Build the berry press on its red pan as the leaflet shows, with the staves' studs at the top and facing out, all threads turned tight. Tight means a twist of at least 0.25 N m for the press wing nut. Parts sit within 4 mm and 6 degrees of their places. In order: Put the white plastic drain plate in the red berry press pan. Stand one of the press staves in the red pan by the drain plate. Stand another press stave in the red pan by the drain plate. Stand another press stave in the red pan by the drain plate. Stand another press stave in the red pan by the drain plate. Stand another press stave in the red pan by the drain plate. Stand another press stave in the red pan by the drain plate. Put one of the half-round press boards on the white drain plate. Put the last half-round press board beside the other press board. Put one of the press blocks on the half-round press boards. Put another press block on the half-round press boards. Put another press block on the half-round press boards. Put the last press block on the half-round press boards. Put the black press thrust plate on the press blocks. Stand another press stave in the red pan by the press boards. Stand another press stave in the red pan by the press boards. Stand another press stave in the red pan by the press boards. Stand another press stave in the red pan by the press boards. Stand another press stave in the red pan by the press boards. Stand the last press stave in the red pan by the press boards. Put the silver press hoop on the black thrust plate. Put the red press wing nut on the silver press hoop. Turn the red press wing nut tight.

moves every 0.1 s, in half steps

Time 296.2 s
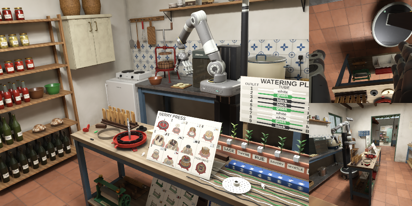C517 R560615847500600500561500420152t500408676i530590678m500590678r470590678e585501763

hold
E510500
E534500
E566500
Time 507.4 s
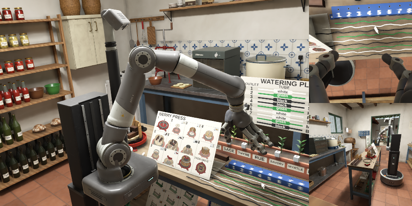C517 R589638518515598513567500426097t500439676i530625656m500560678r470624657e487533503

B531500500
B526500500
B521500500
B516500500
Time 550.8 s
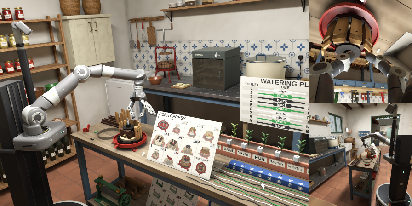C517 R459652678488589457594497467021t500477676i530624657m500522678r470625657e376573677

R482504619500450500500
R478506619500448500500
R472506617500448500500
R466504616501448498500
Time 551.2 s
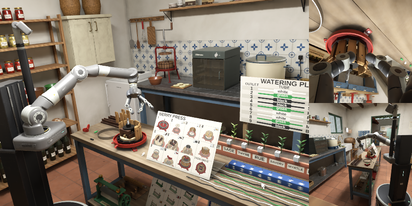C517 R456653701503589455600498501021t500477676i530624657m500522678r470625656e368574686

R461502614501448498500
R455504611500446500500e448490534
R451506610502444501500e448488529
R449504606502446501500
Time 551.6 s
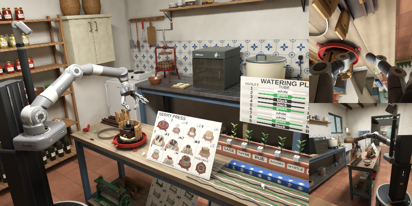C517 R446654730523589461588498547021t500477676i530624657m500522678r470625656e357573694

R446504598500446500500
R451504581501454498500
R461502559503466499500
R477500533502480501500
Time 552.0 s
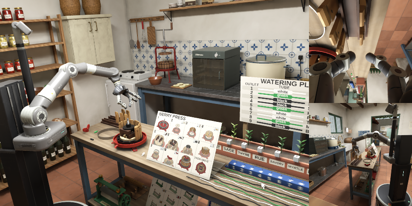C517 R436655749535589471567497574021t500477676i530624657m500522678r470625656e348569697

R491500511
hold
hold
hold
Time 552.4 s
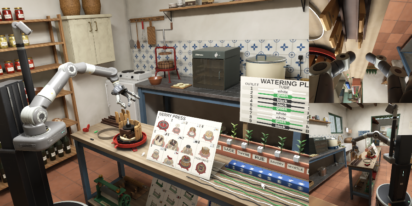C517 R435655750536589473565497576021t500477676i530624657m500522678r470625656e347569697

hold
R499526497501500498500
R500550496
R499554497
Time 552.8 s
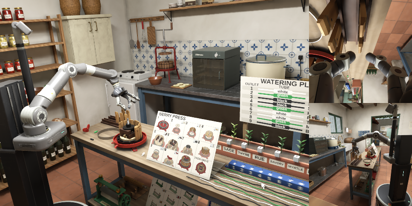C517 R434661750536589473565497576021t500477676i530625657m500522678r470625656e347570697

R500542500
R498524499
hold
hold
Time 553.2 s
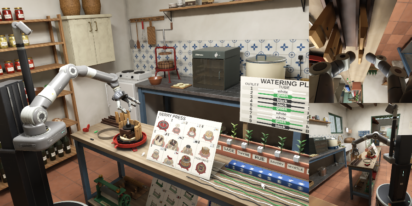C517 R434667750536589473565497576021t500477676i530625657m500522678r470625656e348572698

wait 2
Rt500504500m500497500
Rm500496500
Rt500505500m500496500
Rt500505500m500496500
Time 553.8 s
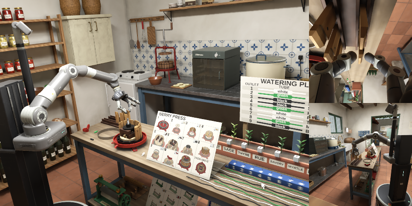C517 R434667750536589473565497576015t500480676i530625657m500518678r470625656e348572698

Rt500504500m500496500
Rt500504500m500496500
Rt500504500m500496500
Rt500504500m500496500
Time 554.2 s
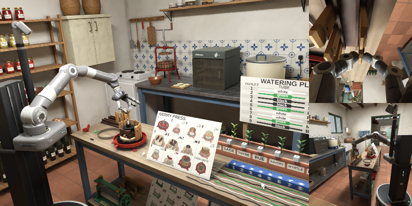C517 R434667750536589473565497576006t500485676i530625657m500515678r470625656e348572698

Rt500503499i500500501m500494498r500499501
Rt500512494i500495504m500480490r500494505
Rt500521489i500493506m500467481r500493506
Rt500524487i500492506m500464478r500493506
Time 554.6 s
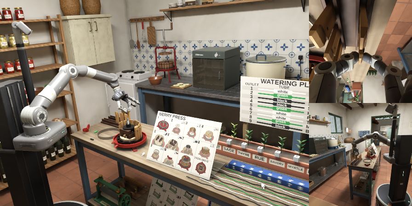C517 R434667750536589473565497576002t500487675i530621660m500512677r470621660e348572698

R501500498501498498500i500492506m500464479r500492506
Ri500492506r500492506
R498498499503498497500i500492505r500492506
R498492499i500492505r500492505
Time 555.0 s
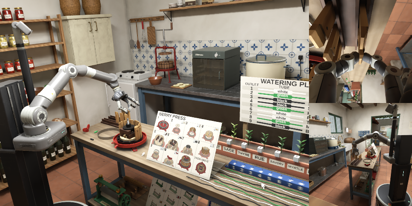C517 R435667750538589474564495577001t500487675i530611667m500512677r470612667e347570698

R500484500i500492505r500492505
R500480500i500492505r500492505
R500480500i500492504r500492504
R500480500i500491504
